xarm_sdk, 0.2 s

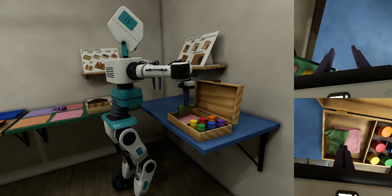R 327 -357 926, 0 0 -100, -20 -98 0, 3. L 488 217 953, 0 0 -100, 36 -93 0, 60. Base. Camera -408 -1080 1234, 49 84 -23, 85 -52 -8
right.set_servo_cartesian([327.0, -356.6, 925.7, 179.7, 0.1, -11.7])
right.set_gripper_position(17)
left.set_servo_cartesian([487.7, 216.7, 952.7, -179.9, 0.2, 21.2])
left.set_gripper_position(398)
base.move(0.0, 0.0, 0.0)

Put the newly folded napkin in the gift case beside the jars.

right.set_servo_cartesian([324.0, -371.9, 916.7, 179.6, 0.0, -11.7])
right.set_gripper_position(29)
left.set_servo_cartesian([487.7, 216.7, 952.7, -179.8, 0.2, 21.3])
